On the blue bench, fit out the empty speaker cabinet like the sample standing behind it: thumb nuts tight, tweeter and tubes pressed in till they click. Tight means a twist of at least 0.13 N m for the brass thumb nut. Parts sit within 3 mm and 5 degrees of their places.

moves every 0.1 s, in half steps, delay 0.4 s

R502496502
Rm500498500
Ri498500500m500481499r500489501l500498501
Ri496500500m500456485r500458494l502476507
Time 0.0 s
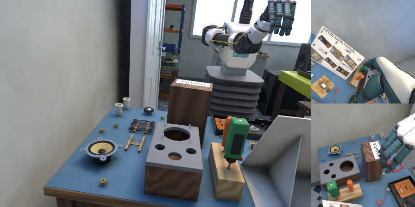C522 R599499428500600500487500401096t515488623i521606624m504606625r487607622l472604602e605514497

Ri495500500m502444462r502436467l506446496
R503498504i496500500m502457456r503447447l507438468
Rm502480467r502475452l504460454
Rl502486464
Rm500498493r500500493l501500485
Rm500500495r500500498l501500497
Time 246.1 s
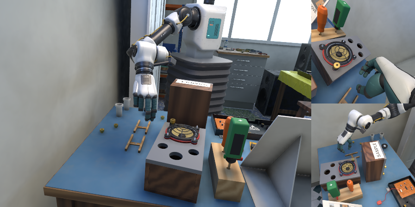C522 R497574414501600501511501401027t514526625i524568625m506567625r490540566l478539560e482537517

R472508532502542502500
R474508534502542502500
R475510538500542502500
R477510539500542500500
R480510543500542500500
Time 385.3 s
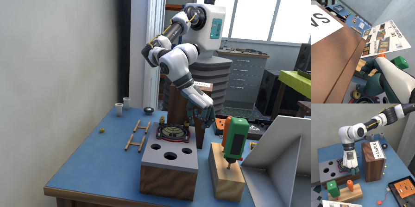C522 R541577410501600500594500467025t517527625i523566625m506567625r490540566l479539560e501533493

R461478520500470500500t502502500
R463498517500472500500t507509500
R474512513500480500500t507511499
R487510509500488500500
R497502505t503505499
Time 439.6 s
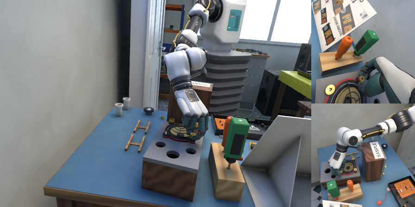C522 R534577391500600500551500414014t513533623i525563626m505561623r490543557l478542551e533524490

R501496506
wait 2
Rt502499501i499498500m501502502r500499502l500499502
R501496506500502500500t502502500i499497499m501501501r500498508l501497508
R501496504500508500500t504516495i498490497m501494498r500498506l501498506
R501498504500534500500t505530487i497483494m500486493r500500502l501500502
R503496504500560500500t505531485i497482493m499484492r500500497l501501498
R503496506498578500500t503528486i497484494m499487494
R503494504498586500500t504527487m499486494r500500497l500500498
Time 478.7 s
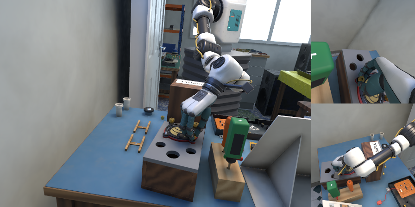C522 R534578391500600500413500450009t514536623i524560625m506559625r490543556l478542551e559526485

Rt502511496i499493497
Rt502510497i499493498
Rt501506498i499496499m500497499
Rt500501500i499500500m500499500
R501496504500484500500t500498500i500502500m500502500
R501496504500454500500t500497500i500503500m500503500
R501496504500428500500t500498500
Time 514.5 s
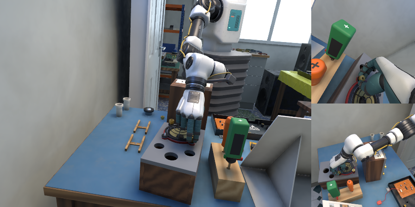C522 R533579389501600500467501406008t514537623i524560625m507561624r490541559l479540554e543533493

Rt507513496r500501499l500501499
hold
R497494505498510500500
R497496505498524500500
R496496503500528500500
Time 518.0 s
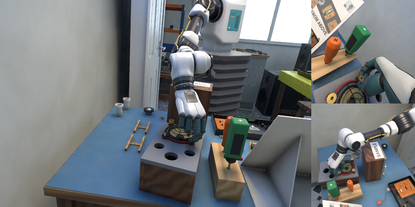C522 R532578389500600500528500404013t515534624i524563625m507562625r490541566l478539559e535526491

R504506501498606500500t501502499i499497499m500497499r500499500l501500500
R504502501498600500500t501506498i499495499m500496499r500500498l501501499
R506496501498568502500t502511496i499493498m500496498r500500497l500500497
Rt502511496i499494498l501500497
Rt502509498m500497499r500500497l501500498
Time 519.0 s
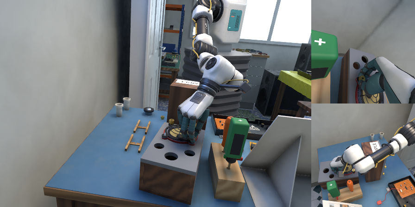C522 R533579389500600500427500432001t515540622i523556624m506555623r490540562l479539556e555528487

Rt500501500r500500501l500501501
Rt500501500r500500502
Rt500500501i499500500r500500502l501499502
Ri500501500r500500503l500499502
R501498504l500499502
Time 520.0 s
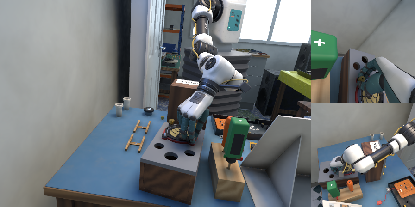C522 R533579388500600500427500432007t515535625i524558625m506558625r490541562l479540556e555528487

Rt500506499i499497500m500498500r500500498l500500499
Rt501507498i499496499m500497499r500500497l500500498
hold
Rt500502500i500499500m501500500r500500497l501501498
Ri500498500m501498500r500501498l500501498
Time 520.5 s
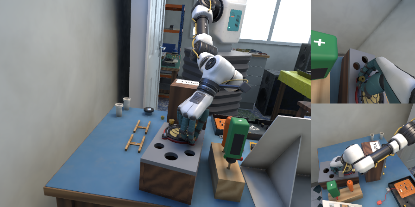C522 R533579388500600500427500432010t515535624i524559625m506559625r490540564l479539557e555528487

Rt500501500i500501500m501500500
Rr500501501
Rt500500499m500501501l500500501
Rt500501500i500498500m500499501r500500502l501499502
Rt500500501i499500500m500501500r500499502
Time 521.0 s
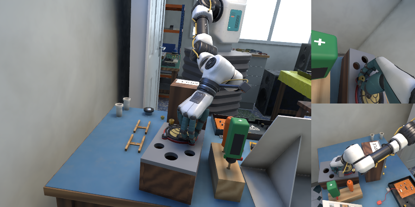C522 R533579389500600500427500432005t515538624i524557625m506557624r490541560l479540555e555528487

Rt500501500i499500500l501499502
Rm500501500r500499502
hold
Rl500500501
Rt500501500i500499500
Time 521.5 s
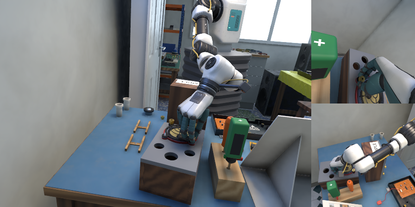C522 R533579388500600500427500432008t515535624i524558625m506558625r491541562l479540556e555528487

Rr499500501
hold
hold
Rl501500501
hold
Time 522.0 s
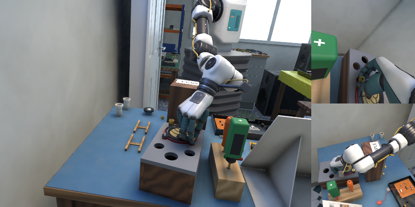C522 R533579388500600500427500432010t515534624i524560625m506559625r491540564l478539557e555528487

R501498504500512498500
R501500504500526498500
R501500504500528500500
R503500504
hold
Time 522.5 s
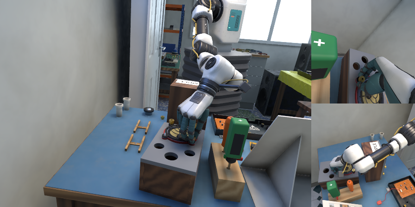C522 R533579388500600500427500432011t515534625i524560626m506560625r490540565l479539558e555528487

hold
hold
Rt500501500i500501500m501500500
R501498506500498498500t500498500i500503500m500502500r500500501
R501498506500492498500t500496500i500505500m500504500l500500501
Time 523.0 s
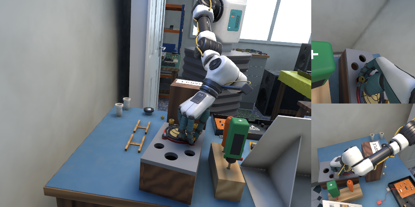C522 R533579388500600500418500443011t515534625i524559626m506560625r490540564l479539559e559524484

R501498504500466500500m500504501r500500501
R501498506500436500500m500504501
R499496506500414500500
R497496507500404500500
R495494507500400500500t496498500
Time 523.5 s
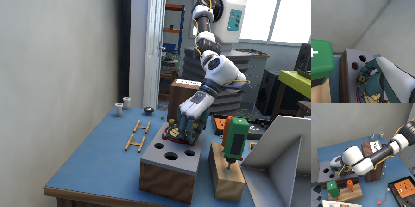C522 R533579388500600500420500440016t515531625i524563626m506562624r490540565l478539559e558525484

R497498507500402498500t498499500
R497498505498424498500t497498500
R496498503498458500500t495496500
Rt494495501
R499500504500496500500t494493501
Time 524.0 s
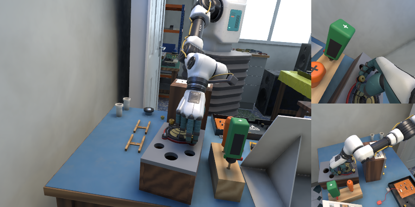C522 R533579389500600501479501402019t518531624i524564626m506565626r490540566l478539560e543533493

Rt497496501
Rt499498501
R499508504t500503501i500494500m500494500
R501510504
R501512504500502500500t500503501i500494500m500494500
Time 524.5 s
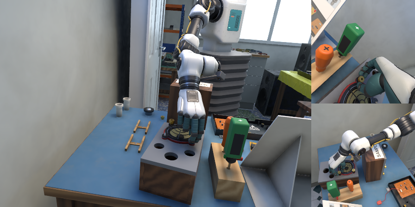C522 R533577389500600500505500400019t515531624i524564626m506565626r490540566l478539560e537530493

Rt500501500i499497499m500498499
Rt501510497i498493497m500495497r500501499l501500499
R503512504500502500500t500502499i499496499m500498499r500500501l501500500
R502510502500508500500t501508498i499493499m500495499r500500499l501500499
R503506504500528500500t501513496i498491498m500493498r500500497l500500497
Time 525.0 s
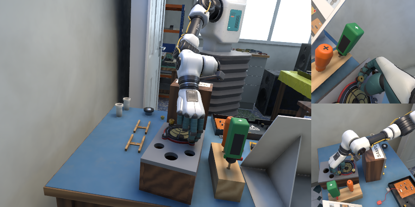C522 R533577389500600500504500400011t515534625i525560626m506559626r490540566l478539560e537530493

R501504504500546500500t502519493i497489496m500490496r500500497l501500497
R503504504500538500500t501516494r500500497
Rt501510497i498491497m500497499r500500497l501501498
Rt501505498i498492497m500501500l501500498
R502504500t500502500i498493498m501504502r500500497l500500498
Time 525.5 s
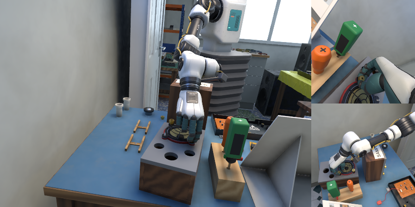C522 R533579389500600500493500400001t516539623i524557626m506554624r490540564l479539558e538531493

Rt499500500r500501497l500500498
Rt500500501i498495499m501504502r500501498
Rt500500501r500502500l500501499
Rt500499501r500501502l501501501
Rl501500502
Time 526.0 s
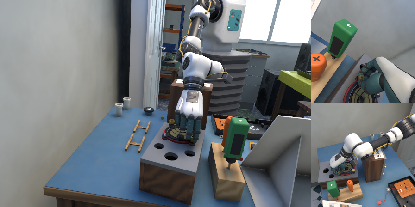C522 R532578389500600500481500402000t516540623i525559626m505551623r490540560l479539555e540533494

R504504501500502500500i499497499l500500501
Rt500501500i500499500m500499500r500499499l500500499
R502504502t500498500i500502500m500502500
R502504500500502498500t500496500i499504500m500504500r500500498
R502502500500506500500t500493500i498506499m500509500r500500501l501499501
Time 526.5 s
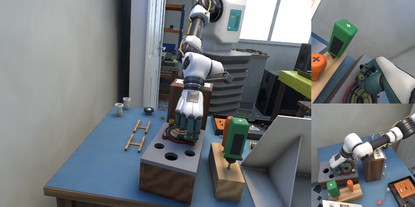C522 R532578389500600500481500402003t516539624i525559627m506554624r490542560l478540555e541532493

R502500498500508500500t499493501i498503499m501509501r500500504l501499503
R502498498498508500500t499494501i498500499r500499505l501499504
Rt499495501r499499505l501500504
hold
R501502504500502500500m500501500
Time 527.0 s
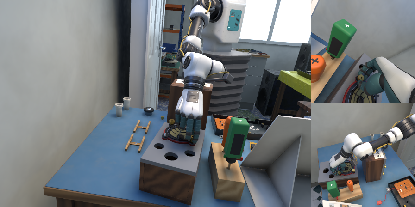C522 R532578389500600500479500402011t516536623i525565626m505558624r491541560l478540554e541532493

Rl500500501
hold
hold
Ri500499499
hold
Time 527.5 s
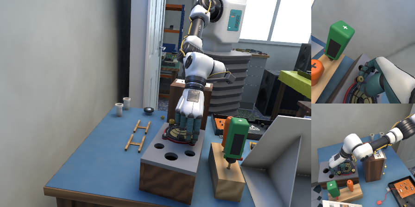C522 R532578388500600500475500403018t515531624i524565626m506564625r490540565l479539559e542532493

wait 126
R504504501
R507508503
hold
R503506504
hold
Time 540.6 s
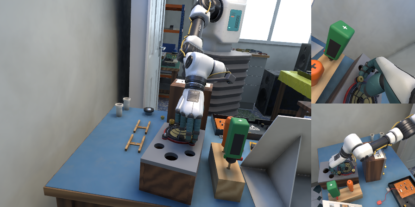C522 R533578388500600500475500403018t515531624i524564625m506564625r490540565l478539559e542532493

hold
hold
hold
hold
hold
hold
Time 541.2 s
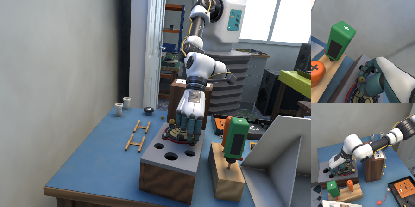C522 R533578388500600500475500403017t515531624i524564625m506564625r490540565l478539559e543532492

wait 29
Rt500503500i500497500m500495500
R501506506
Rm500495500
R501506504500502500500t500503501i500497501m500497500
Ri500496501
R502506502500506500500t500501500i499499500m500498499
R502508502500526500500t501512496i498493497m500493497r500501499l501500498
R502508502500546500500t502519493i498490496m500490496r500500497
R502506502500540500500m500489496l501501497
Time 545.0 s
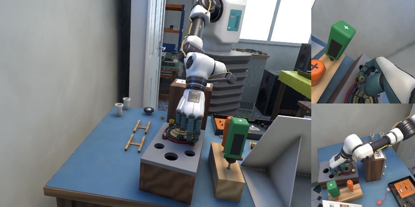C522 R533578388500600500475500403012t515534624i524561625m506559626r490540565l478539559e543532493

R503500504t503520493i499491497m499489496r500500497
Rr500500497l501501498
Rt505518494i498493498m499489496l500500498
Rt503510496i498496499m501497499r500500497l500500498
Rt501506498i497496499m501504501r500501497l500500498
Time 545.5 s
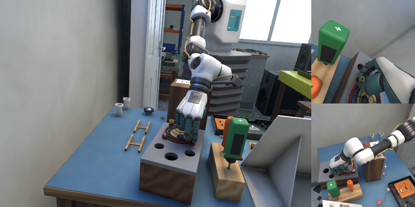C522 R533579388500600500455500411006t513536624i524557625m506557625r490540563l479539557e547532491

Rt499502499i497494498m501506501l500501498
Rt499500500i498494498l500501498
Rt499499500m500505501r500502499
Rt499499501i498494499r500501501l501500500
Rt499501500l501499501
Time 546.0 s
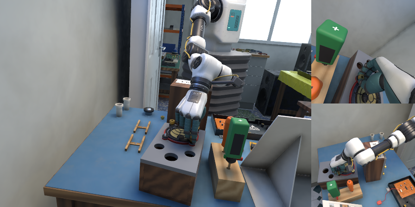C522 R533578389501600499453500412000t517542622i525561626m506549623r490540559l478540554e547532492

Rt500504499i497492498m501500500
Rt500502500i498492498m501500500r499501499l501500500
Ri498492498
Rt499499501i498493498m501501501r499500500
Rt499498501i498494498m500502501r500499501l501500501
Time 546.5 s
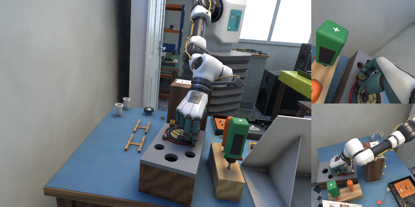C522 R533579388500600500453500412003t516540623i525562627m505555624r490542559l478541553e548532491

R501498504498500500500m500499501r500499502l501499502
Rt498498500r500499502
Rt498495500i498496498m501502500r500500503l501499502
R500500502t498491501i498500499m501508500r500499505l501499504
Rt498489501i499502499m501511500r500499505l501499504
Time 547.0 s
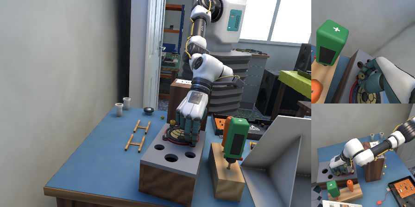C522 R533579388500600501453501412003t517541623i526563627m506555625r490542559l478541553e548532491

R501498504t498489501i499502499
Rt497489501i498501499r500500502
Rt497491501i498499499
Rt497492501i499499500m500501500
Rt497494501
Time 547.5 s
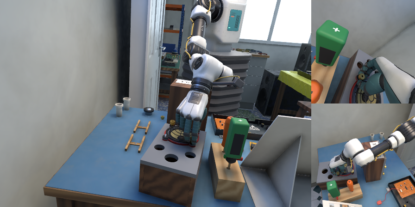C522 R533579388500600500453500412011t517536623i525565626m506559625r490540564l479539558e548532491

R498500502
Rt496497501
R498500500
R498498500t496500501
R498494498t497501500
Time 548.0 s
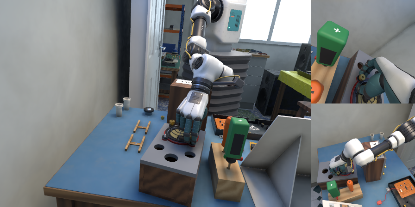C522 R534579388500600500453500412024t516527624i524566626m506565625r490540566l479539559e548532491

R497490496500498500500t497502500
R497486496500490500500t499503499
R498482498498482500500t500503499
R500482502498476500500t501503499
R503486504498478500500
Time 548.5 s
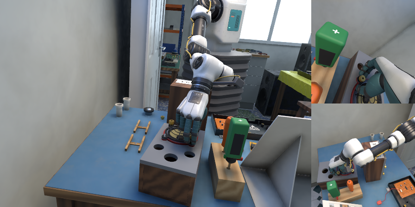C522 R533578387500600500453500412026t514524625i524565626m506565625r490540566l479539559e548531490

hold
hold
R500494502500498500500
hold
hold
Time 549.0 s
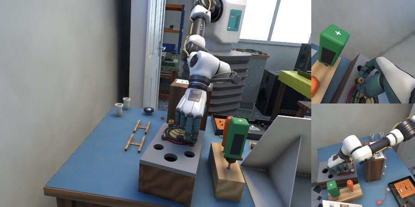C522 R533576386500600500465500406022t514528624i524565626m506565625r490540566l479539559e545531490

hold
hold
hold
hold
R501496506
hold
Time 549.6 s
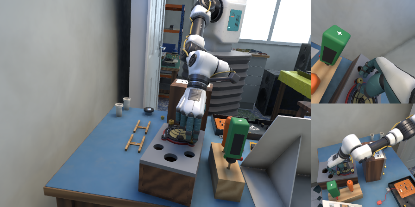C522 R533576386500600500468500405022t515528624i524565626m506565625r490540566l479539559e545530490

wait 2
R501498504500488500500t501501500i500498500m500499500
R501502504500474500500t501508499i499495499m500496499r500500498l500501499
R499506506500464500500t501504499i500497499m500498499r500500499l500501500
R499506506500466500500t501511497i499495498m500495498r500500498l500501498
R499502506498476500500t499497501i501502501m500501501r500500501l500500501
Rt499495501
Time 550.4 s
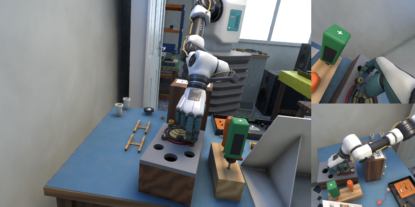C522 R533576387500600500469500405022t515528624i524565626m506565625r490540566l479539559e544531491

Ri501503501
R500498502i500501500
Rt500499501
hold
hold
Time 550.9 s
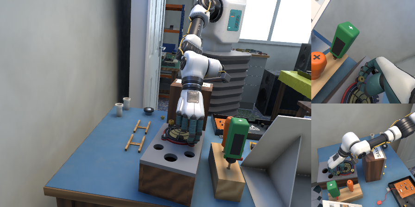C522 R533578387500600499491499400016t515532624i524563626m506563625r490540566l479539559e540531492

hold
Rt500499500
hold
hold
hold
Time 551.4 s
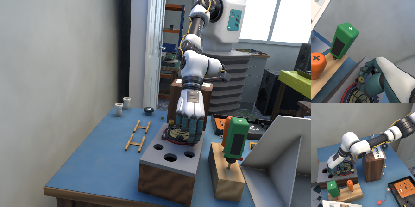C522 R533577387500600499491499400018t515531625i524564626m506564625r490540566l478539560e540530492

hold
hold
hold
hold
hold
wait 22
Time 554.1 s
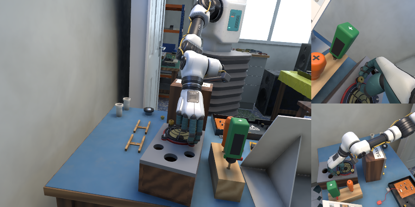C522 R533577387500600500491500400018t515531624i524564626m506564625r490540566l478539560e540530492

R501500506t500505500i500494500m500495500
R501500506500502500500
Ri500494500m500495500
Rt500506498i499496498m500496498
R501498504500502500500t502520493i498490496m499490495r500500497l500500498
R501496504500508500500t503528488i497485494m499486493l501500497
R503496504500538500500t502525489i497486495m499488495r500500497
R503496504500570500500t502523490i497487495m500491496r500500497l501501497
R503496504500566500500t501520492i498489496m500493497r500500497
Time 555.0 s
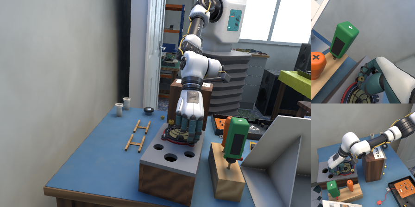C522 R532578387500600500490500400007t515536624i524558625m506558625r490540566l479539560e540531492

Rt503516494i498491497m500493497r500500497l500500498
Rt504513496i498493498m500493497r500500497l500500498
R498496502500502500500t505510497i498494498m500494498l500500498
Rt505508497i499495498m501495498r500501497l500501498
Rt505507498l500501498
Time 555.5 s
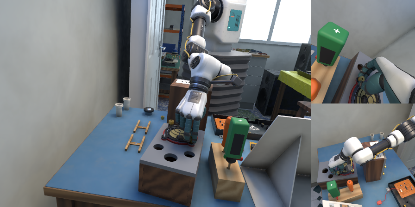C522 R533578387500600500456500410006t513537624i524558625m506559625r490540561l479540555e547531491

R501496504500510502500t505507498i499497499m500496499
R501496504500534500500t504510497i498496498m500495498r499502499
R503496504500548500500t505514495i498493498m499493497
R503496504500536500500
Rt506516495i498492498m499492497r500501499l500501499
